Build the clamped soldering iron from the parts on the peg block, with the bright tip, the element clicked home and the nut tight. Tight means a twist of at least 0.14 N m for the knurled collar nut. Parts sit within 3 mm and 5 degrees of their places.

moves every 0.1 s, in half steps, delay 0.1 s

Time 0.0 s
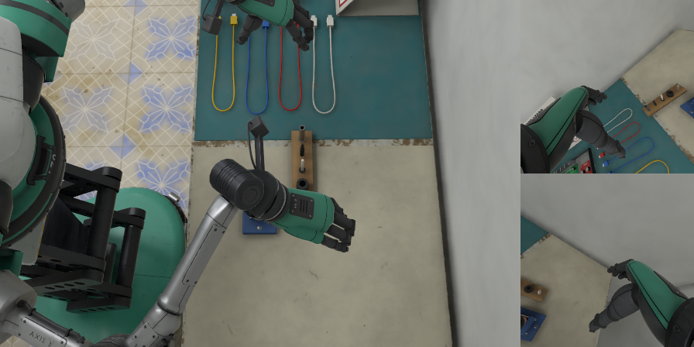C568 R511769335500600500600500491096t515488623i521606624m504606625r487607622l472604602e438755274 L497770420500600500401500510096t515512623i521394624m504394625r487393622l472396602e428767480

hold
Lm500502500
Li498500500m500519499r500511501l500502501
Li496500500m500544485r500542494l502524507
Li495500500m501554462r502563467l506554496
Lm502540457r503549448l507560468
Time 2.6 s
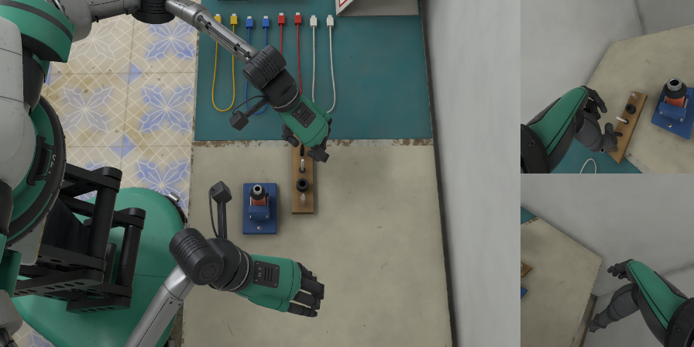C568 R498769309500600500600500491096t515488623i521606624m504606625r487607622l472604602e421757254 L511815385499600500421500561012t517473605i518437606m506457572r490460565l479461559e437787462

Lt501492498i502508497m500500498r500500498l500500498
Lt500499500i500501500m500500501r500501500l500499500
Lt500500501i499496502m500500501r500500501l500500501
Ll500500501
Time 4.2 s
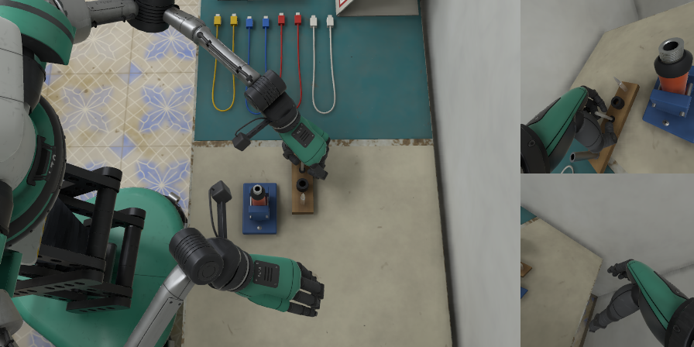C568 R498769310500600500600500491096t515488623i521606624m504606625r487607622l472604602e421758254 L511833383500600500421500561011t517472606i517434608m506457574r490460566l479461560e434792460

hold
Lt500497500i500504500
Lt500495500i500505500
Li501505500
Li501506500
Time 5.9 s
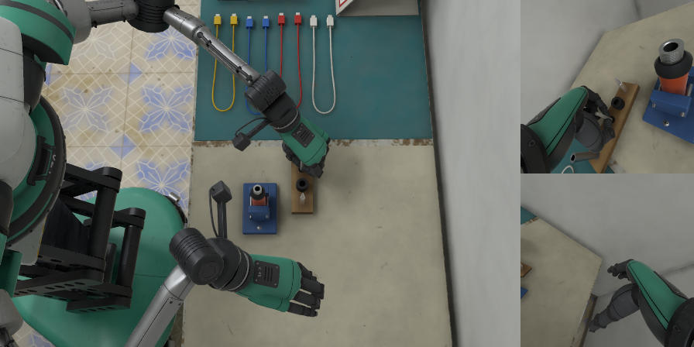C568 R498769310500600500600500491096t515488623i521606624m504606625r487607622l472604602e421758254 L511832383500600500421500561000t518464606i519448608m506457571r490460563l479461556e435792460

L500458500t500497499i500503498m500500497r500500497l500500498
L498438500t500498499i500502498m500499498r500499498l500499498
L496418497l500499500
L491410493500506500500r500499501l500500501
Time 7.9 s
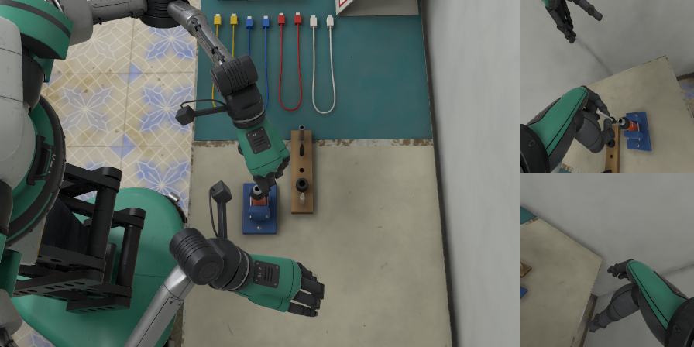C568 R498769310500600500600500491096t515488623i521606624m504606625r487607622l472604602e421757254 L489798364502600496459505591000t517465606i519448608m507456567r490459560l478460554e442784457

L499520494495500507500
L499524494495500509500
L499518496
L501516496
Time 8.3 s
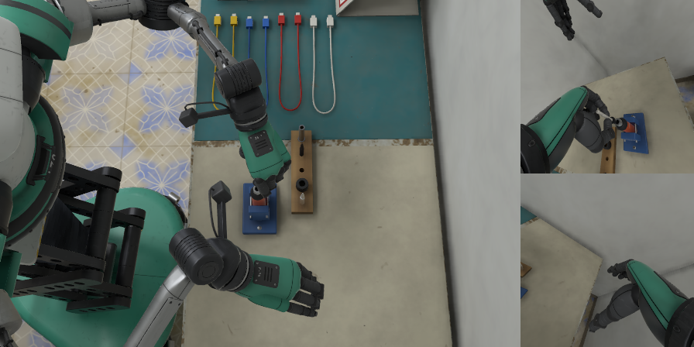C568 R498769309500600501600500491096t515488623i521606624m504606625r487607622l472604602e421757254 L489801363499600493459505591000t517465606i519448608m507456567r490459560l478460554e441786456

L500516498
L500520500
L500526502
L500532500
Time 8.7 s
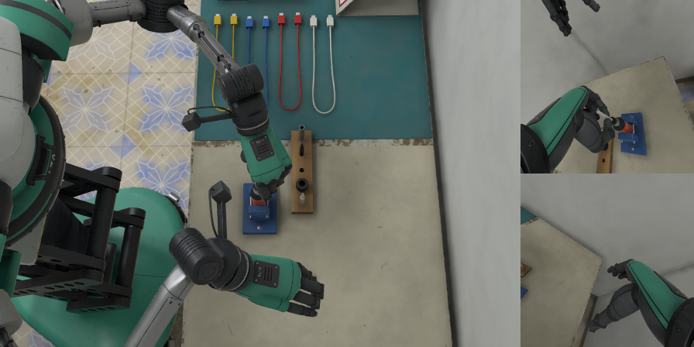C568 R498769310500600500600500491096t515488623i521606624m504606625r487607622l472604602e421757254 L489805363497600493459505591000t517465606i519448608m507456567r490459560l478460554e441787456

L500534500
L498534500
L498532502
L498532500502500502500
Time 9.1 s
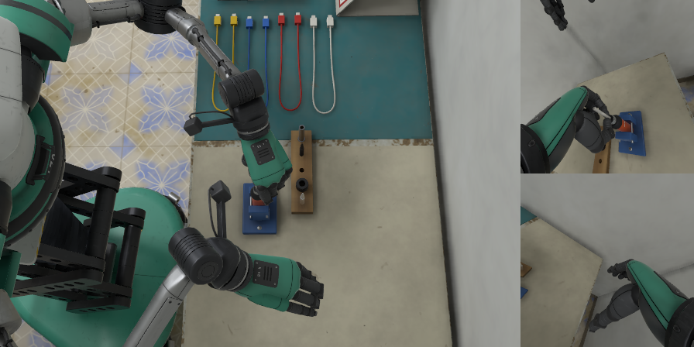C568 R498768310500600500600500491096t515488623i521606624m504606625r487607622l472604602e421757254 L489809363498600492459507591000t517464604i519448606m507456567r490459560l478460554e439789457

L498528500t501498501i501504500r499500499
L498516500m500500499r499499499l500500499
L498504500m500500498r500499498
L496490499r500499498l500499498
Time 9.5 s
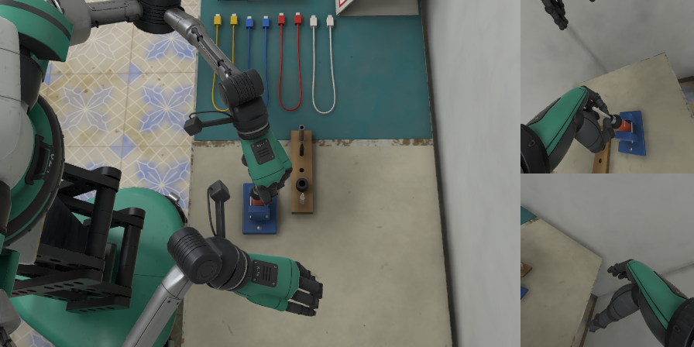C568 R497769310500600500600500491096t515488623i521606624m504606625r487607622l472604602e421757254 L489809363498600492459507591000t518464604i520447606m507456567r490459560l478460554e439789457

L496482499t500497500m500500498
L496482499i500504498
L496486499
Lt501496498i500505497
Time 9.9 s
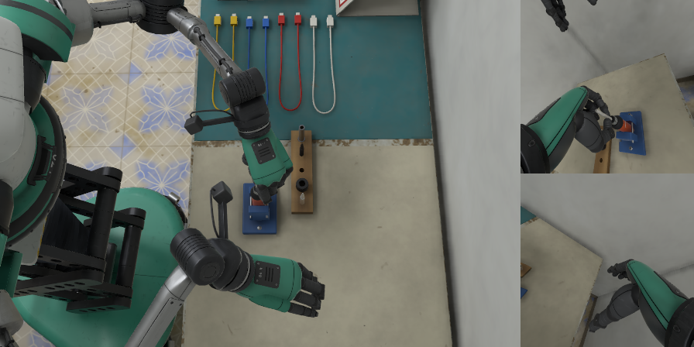C568 R498769309500600501600500490096t515488623i521606624m504606625r487607622l472604602e421757254 L489808363497600493459505591000t517464606i520448608m507456565r490458558l478459552e440788456

hold
Lt501497499i501504498
Lt500499499i500501499
L498492500t500501500i500499500
L506486503t500502500i500499500
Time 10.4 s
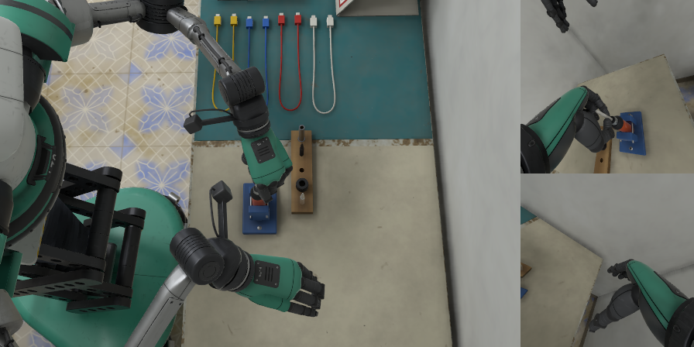C568 R498769310500600500600500491096t515488623i521606624m504606625r487607622l472604602e421757254 L489807363497600493459505591000t517464606i519448609m507456565r490458558l478459552e440788456

L517480508t500502500i500498500
L530476516t500503500i500497500
L542478518500502500500t500506500i499491499m500501503r500501502l500500502
L553502513502510498500t500508500i498489499m500500506r500502504
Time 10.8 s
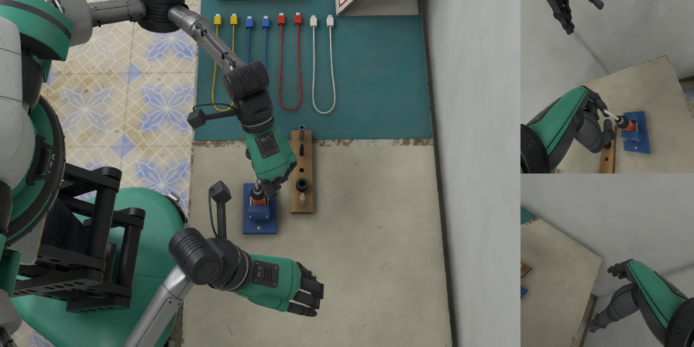C568 R498769310500600500600500491096t515488623i521606624m504606625r487607622l472604602e421757254 L492803364497600493459505591001t517467606i519445609m507456565r490458558l478459552e441786456

L560534506504518497500t501504500i499492499m500500506r500503504l501502504
L557562496506524497500t501500500m500500506r500501505l500501503
L550574491509526495500r500499504l500500503
L540568489507524495500r500499503l500500502
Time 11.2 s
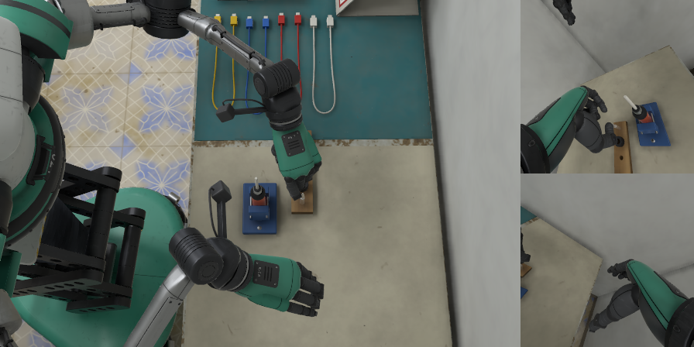C568 R498769310500600500600500490096t515488623i521606624m504606625r487607622l472604602e421757254 L502807366497600495467504594012t517473606i518435608m507456571r490461562l478460556e445786450

L529554492505518495500m500500501
L517530496503510496500r500500501
Ll501500501
hold
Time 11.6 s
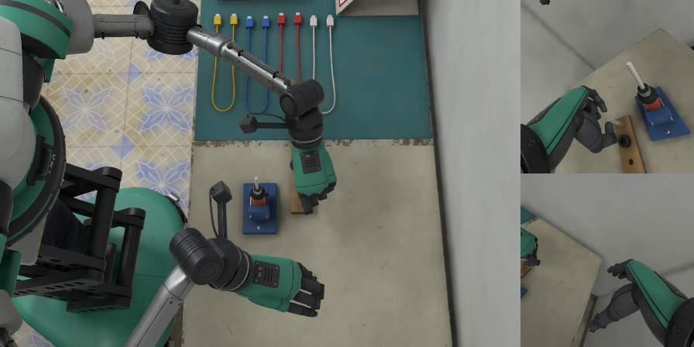C568 R498769309500600500600500490096t515488623i521606624m504606625r487607622l472604602e421757254 L510820364499600500482500598011t518471606i518435608m507457574r490460565l478460558e447787443

hold
L500514502l500501501
L500528502
L499538504
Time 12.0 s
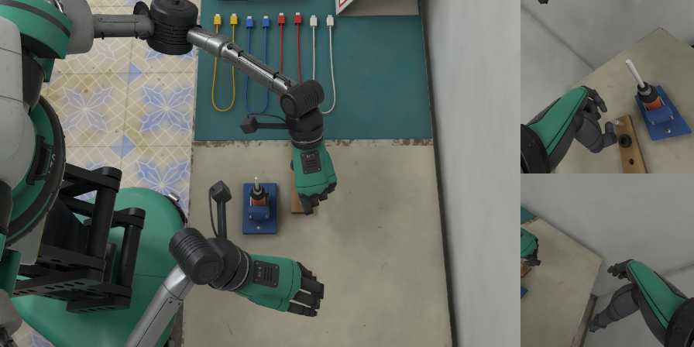C568 R498769310500600500600500491096t515488623i521606624m504606625r487607622l472604602e421757254 L510821364500600500483500598011t518471606i518435608m507457574r490460566l479460559e447787443

L500538502
L500536502
L498530500
L498518500
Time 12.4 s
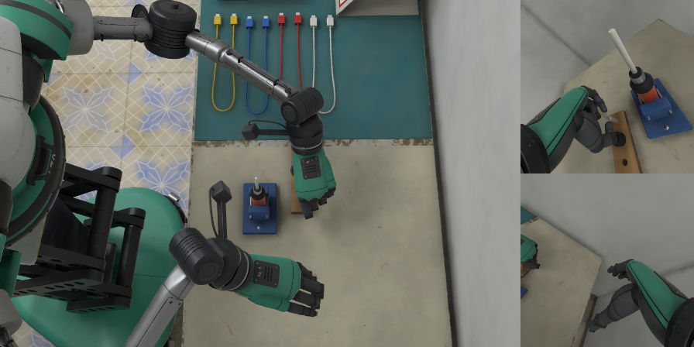C568 R498769310500600500600500491096t515488623i521606624m504606625r487607622l472604602e421757254 L510829365500600500482500598011t518471606i518435608m507457574r490460566l479461560e446790443

hold
hold
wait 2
L502498502t500498500i500503500
Lt500495500i500505500
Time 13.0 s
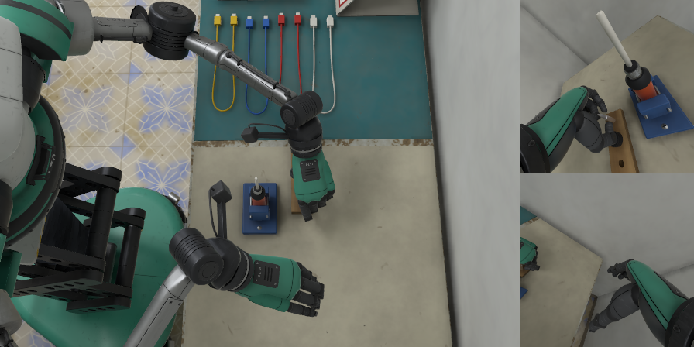C568 R498769310500600500600500491096t515488623i521606624m504606625r487607622l472604602e421757254 L510831365500600500483500598011t518471606i518435608m507457574r490460566l479461560e445791443

hold
L500498500i501505500
Li501505500
Lt500499500i501505500
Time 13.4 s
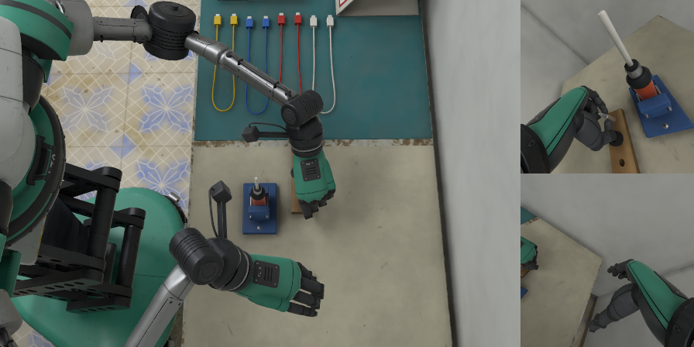C568 R498769310500600500600500491096t515488623i521606624m504606625r487607622l472604602e421757254 L510831365500600500482500598003t518466606i518441608m507457574r490460566l479461560e445791443

Lt500498500i500505500
Lt500497500i500505500
Lt500500499i500501499
L500498500t501498498i501503497m500500497r500500497l501500498
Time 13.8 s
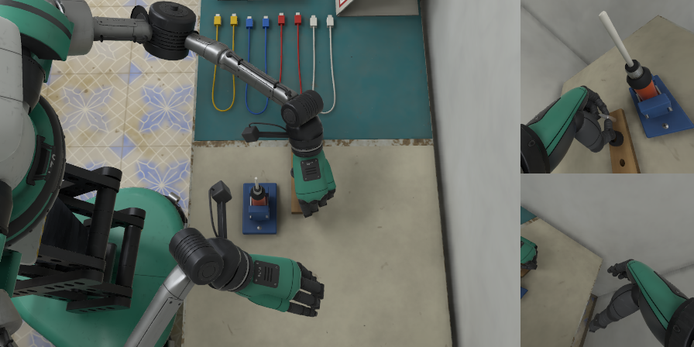C568 R498769310500600500600500491096t515488623i521606624m504606625r487607622l472604602e421757254 L510831365500600500482500598000t517466607i519445609m507457574r490460566l479461560e445791442

L500488500
L498476500t500496498m500500497r500500497l501500497
L498464500t500496499m500500497r500500497e507484507
L498458500m500500497r500500497l500500497e509480507
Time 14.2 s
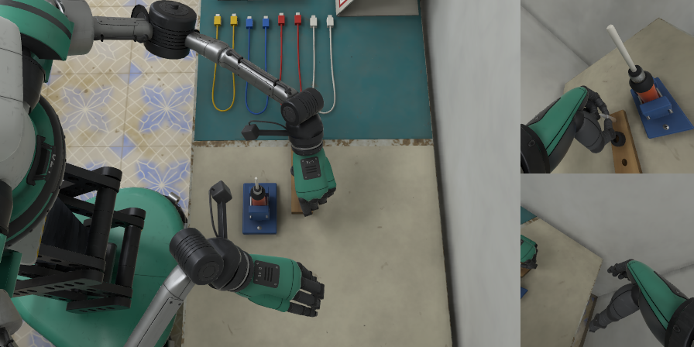C568 R498769310500600501600500491096t515488623i521606624m504606625r487607622l472604602e421757254 L510828365500600500482500598000t518465605i519445607m507457571r490460563l479461557e446790443

L498436500i500504499m500500497r500500497
L496416499500498500500
L488398500498492500500m500500497r500499498l500499498
L474396499498484500500
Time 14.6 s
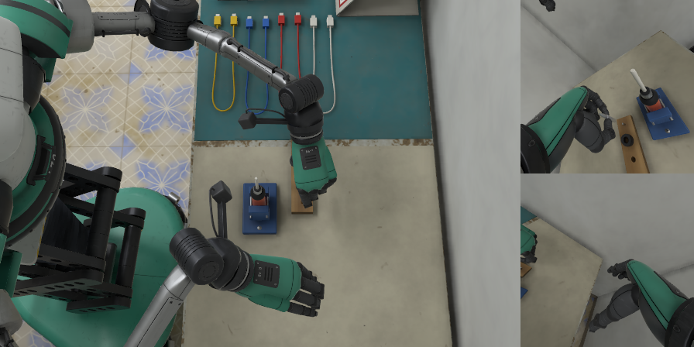C568 R498769310500600500600500491096t515488623i521606624m504606625r487607622l472604602e421757254 L510816365500600500482500598000t518465606i519445608m507457567r490460560l479461554e448785444

L462398497496476499500
L450402495494472499500m500499499r500499499l500499499
L436424495494476499500
L428446494496482499500
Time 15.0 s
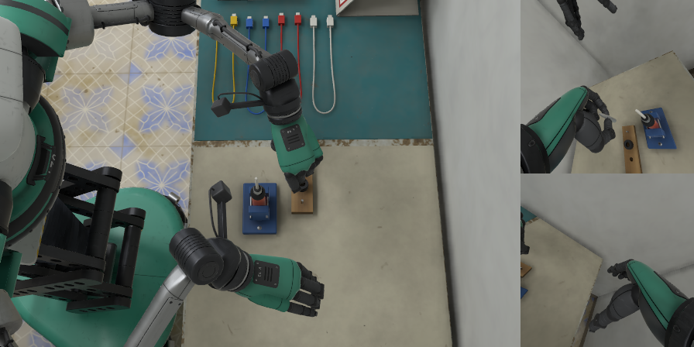C568 R498769310500600501600500491096t515488623i521606624m504606625r487607622l472604602e421757254 L502793364502600496465504594000t518465606i519445608m507456565r490459558l478459553e448781449

L432474493498490502500
L446492495500496502500
L470502498
hold
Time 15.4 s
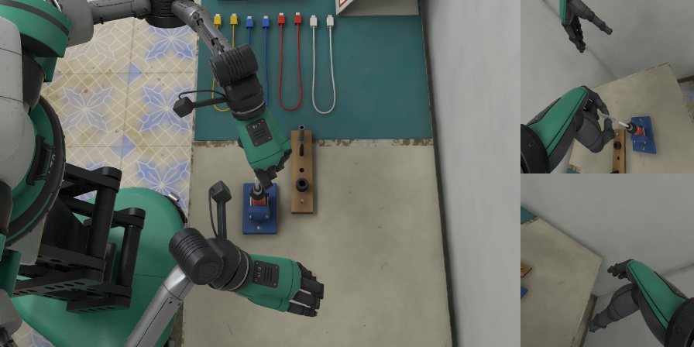C568 R498769310500600501600500491096t515488623i521606624m504606625r487607622l472604602e421757254 L490788363502600495459506591000t518465606i519445608m507456564r490458558l478459552e446780454

hold
hold
L500502498
L500506498502500502500
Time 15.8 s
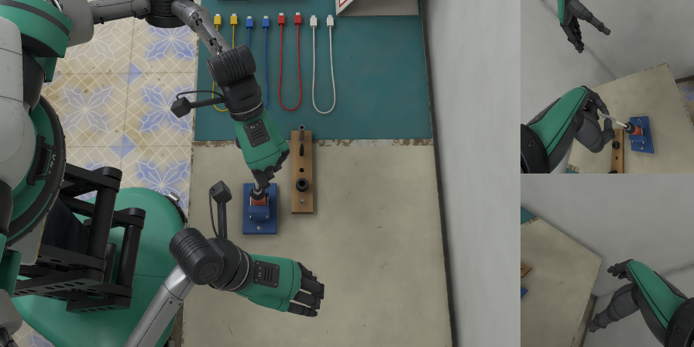C568 R498769310500600500600500491096t515488623i521606624m504606625r487607622l472604602e421757254 L489789363502600495459505591000t518465606i519445608m507456564r490458558l478459552e445781454

L500510500
L500512500
L500514500
L500514500
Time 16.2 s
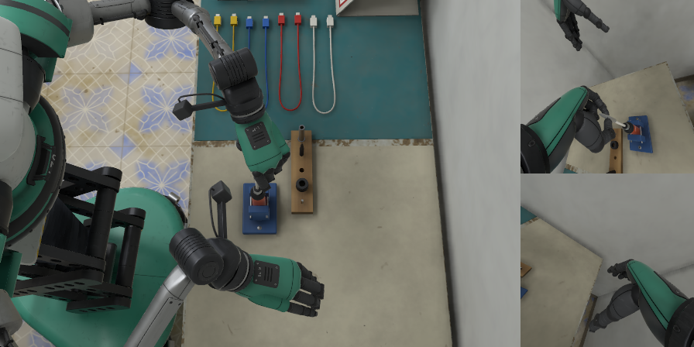C568 R498769310500600500600500491096t515488623i521606624m504606625r487607622l472604602e421757254 L489791363501600496459504591000t518465606i519445608m507456564r490458558l478459552e445781454

L500510502
hold
hold
hold
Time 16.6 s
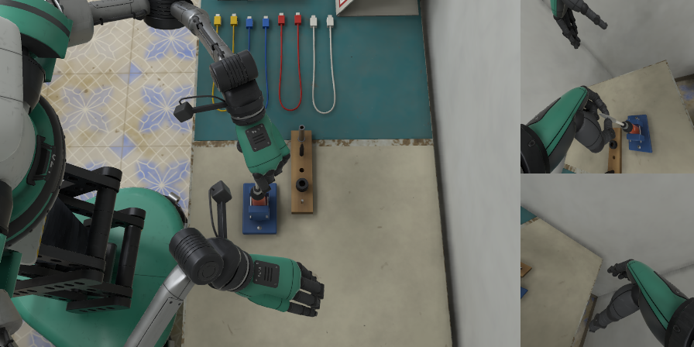C568 R498769310500600500600500491096t515488623i521606624m504606625r487607622l472604602e421757254 L489793363501600496459504591000t518465606i519445608m507456564r490458558l478459552e445782454

L500514500
L500528500e493504507
L498530500
L498522500
hold
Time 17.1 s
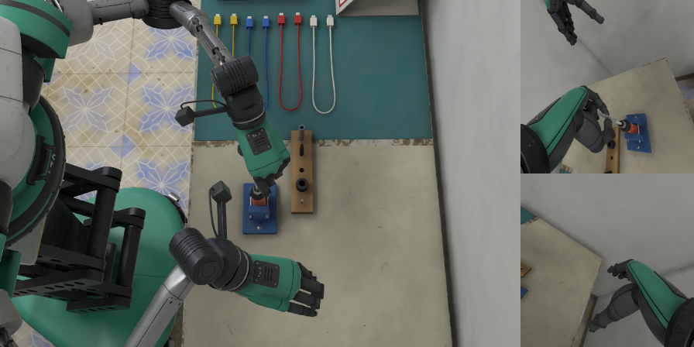C568 R498769310500600501600500491096t515488623i521606624m504606625r487607622l472604602e421757254 L489797363501600496459504591000t518465606i519445608m507456564r490458558l478459552e443783455

L500504500
hold
hold
Lt500499500i501502499
L502496500t500500501i500501500
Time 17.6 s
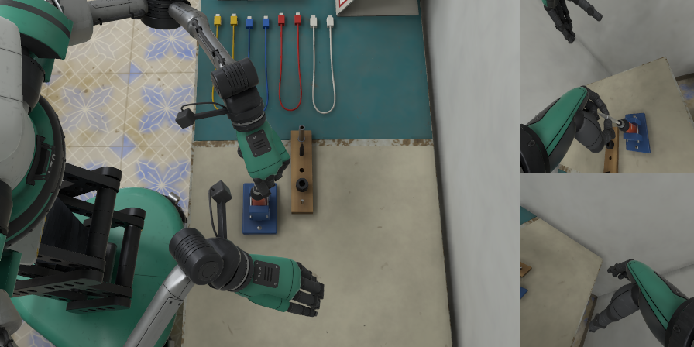C568 R498769310500600500600500491096t515488623i521606624m504606625r487607622l472604602e421757254 L489798363501600496459504591000t518465606i519445608m507456564r490458558l478459552e443784456

L508490503t500501500i500499500
L517482508t500502500i499498500
L530476514t500502499i500497499
L540476521500498500500t500505500i499492500m500500502r500500502l500500502
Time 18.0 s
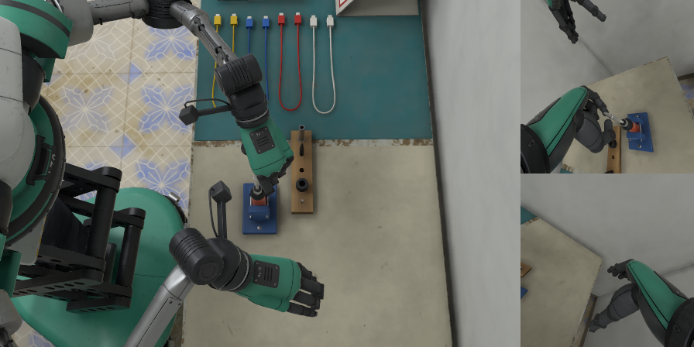C568 R498769309500600500600500491096t515488623i521606624m504606625r487607622l472604602e421757254 L491796364501600496459504591002t518467606i518444608m507456564r490458558l478459552e444783455

L545494538502490500500t500509501i499489500m500501506l501502503
L545520558502480500500t500506501m500500506r500503504l501503503
L541546574502468500500t499502500m499500506r500503504l501502503
L536562579502462500500m499500504l500500502
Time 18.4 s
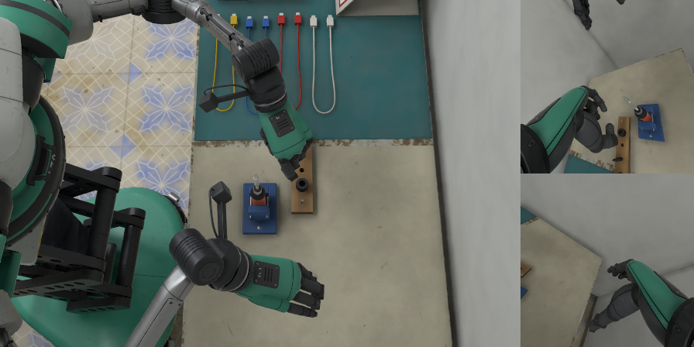C568 R498769309500600501600500491096t515488623i521606624m504606625r487607622l472604602e421757254 L500797373501600497450503587015t518475607i517433608m507456570r491460561l479462556e443781457

L530568581504460501500r500500502l500500502
L528568580504462503500
L528564576504470501500m500500501r500499501l500500502
L527558572502480500500r500499501
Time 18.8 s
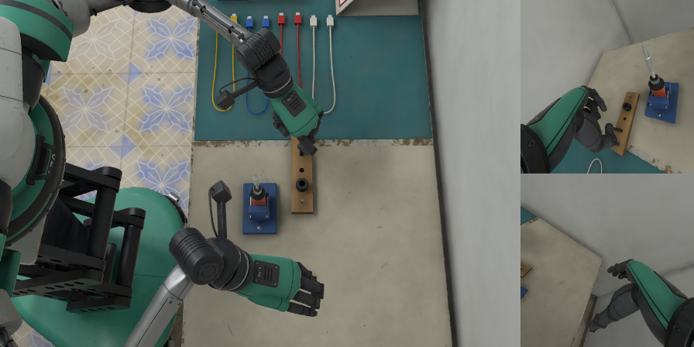C568 R498769310500600501600500491096t515488623i521606624m504606625r487607622l472604602e421757254 L507811390500600499429500570015t517474607i517432608m506456573r491461564l479462558e435784466

L522546559502490500500r500499501
L518534547r500499501l500499501
L511518526
L503506510
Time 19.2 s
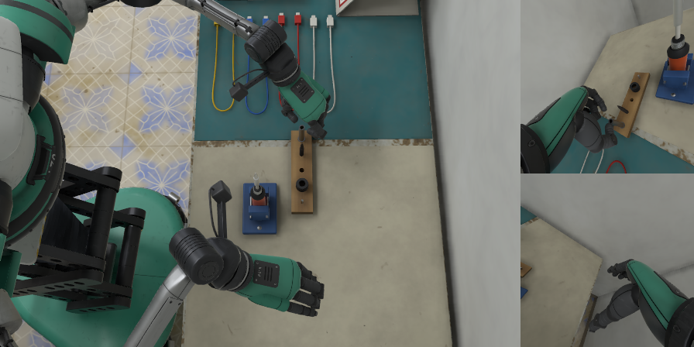C568 R498769310500600500600500491096t515488623i521606624m504606625r487607622l472604602e421757254 L511820401499600500424499565015t517474607i517432608m506456574r491460565l479461559e430785470

hold
hold
hold
hold
L500514500
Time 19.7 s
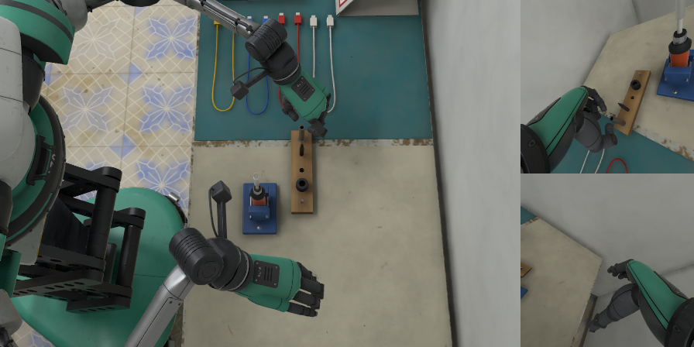C568 R498769310500600500600500491096t515488623i521606624m504606625r487607622l472604602e421757254 L511820401500600500424500565015t517474607i517432608m506456574r491460566l478461560e429785471

L498528500
L498538500
L498534500
L500520500
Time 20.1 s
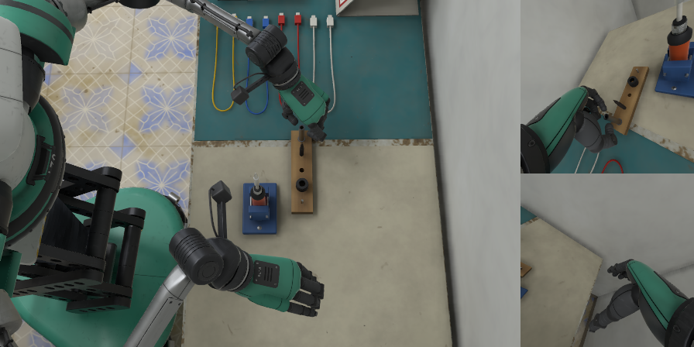C568 R498769310500600500600500491096t515488623i521606624m504606625r487607622l472604602e421757254 L511826401499600500424499566015t517474607i517432608m506456574r491460566l478461560e429786471

L500508500
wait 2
Lt501497500i500503500
Lt501495500i500505500
Li501505500
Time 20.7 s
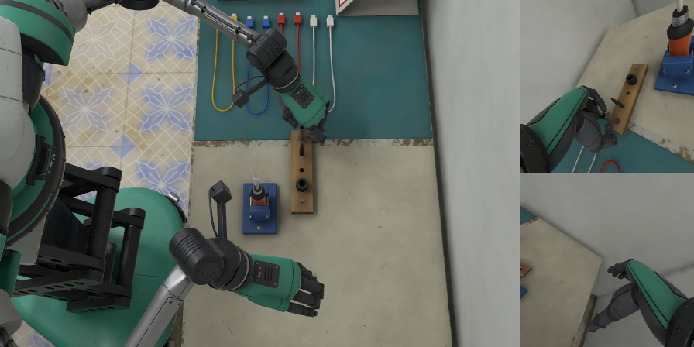C568 R498769310500600500600500491096t515488623i521606624m504606625r487607622l472604602e421757254 L511828401500600500424500566014t517473607i517433608m506456574r491460566l478461560e428787471

Li500506500
Li501506500
Lt500499500i501506500
Lt500498500i501506500
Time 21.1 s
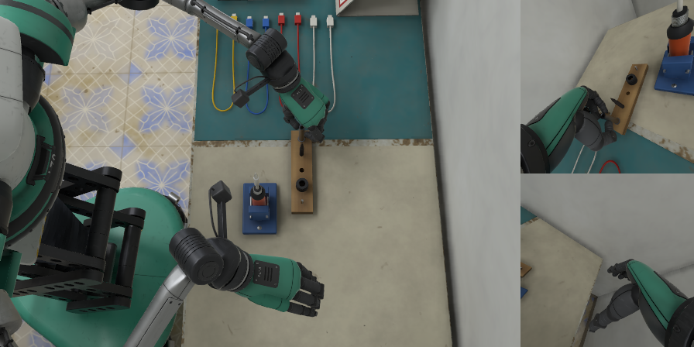C568 R498769310500600500600500491096t515488623i521606624m504606625r487607622l472604602e421757254 L511828401500600500424500566006t518469607i518439608m506456574r491460566l478461560e428787471

Lt500497500i500506500
Lt500500499i500501499
Lt500498498i500503497m500500499r499500499l500500499
L498498500t501497498m500500497r499500497l501500497
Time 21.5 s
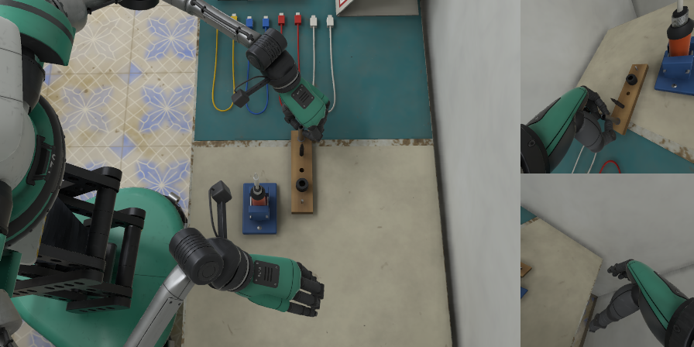C568 R498769310500600500600500491096t515488623i521606624m504606625r487607622l472604602e421757254 L511828401500600500424500566003t517468607i518444609m506456574r491460566l478461560e428787471

L498488500t501496498i501504498
L500476500t500497499m500500497r500500497l501500497
L500466500i501505498m500500497r500500497
L500460500m500500497l500500498e507482507
